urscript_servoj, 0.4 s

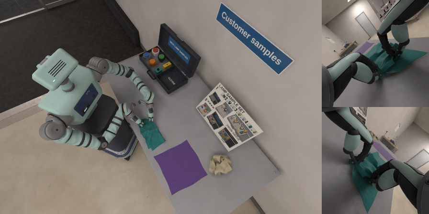R joints 41 -1 -74 90 34 -134 155, 376 81 14, 25 4 -97, 89 -41 21, 0, tips 14 35 102, 18 47 104, 3 48 104. L joints 16 39 -27 104 80 -58 -6, 425 139 12, 2 -26 -96, -62 75 -22, 0, tips 14 -35 102, 18 -46 104, 3 -49 104. Torso joints 296. Base. Camera 696 -250 1207, -18 40 -90, 93 37 -2
servoj([0.7159, -0.0128, -1.2886, 1.5727, 0.5884, -2.3391, 2.7022]) # right
rq_move(255) # right
set_thumb([0.014, 0.035, 0.102]) # right
set_index([0.018, 0.047, 0.104]) # right
set_middle([0.003, 0.048, 0.104]) # right
servoj([0.2745, 0.6722, -0.4730, 1.8211, 1.3914, -1.0144, -0.1133]) # left
rq_move(255) # left
set_thumb([0.014, -0.035, 0.102]) # left
set_index([0.018, -0.046, 0.104]) # left
set_middle([0.003, -0.049, 0.104]) # left
set_torso([0.296])
set_base([0.000, 0.000, 0.0000])

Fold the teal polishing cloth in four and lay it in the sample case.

servoj([0.7216, 0.0005, -1.2757, 1.5867, 0.5915, -2.3382, 2.6888]) # right
set_thumb([0.014, 0.044, 0.098]) # right
set_index([0.017, 0.041, 0.101]) # right
set_middle([0.003, 0.046, 0.103]) # right
servoj([0.2760, 0.6758, -0.4717, 1.8267, 1.3932, -1.0167, -0.1078]) # left
set_thumb([0.015, -0.045, 0.098]) # left
set_index([0.017, -0.040, 0.102]) # left
set_middle([0.003, -0.046, 0.103]) # left
set_base([0.000, 0.000, -0.0001])
